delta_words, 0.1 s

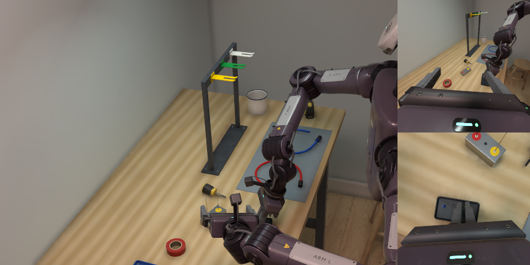R 93 1266 1383, -38 93 -2, -7 -1 100, 7. L -7 996 1141, -16 31 94, 98 16 11, 110. Camera 1288, -4 55 84, 100 8 0

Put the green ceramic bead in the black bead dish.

R down 1 tipaway 0 close 7 L right 0 tipaway 0
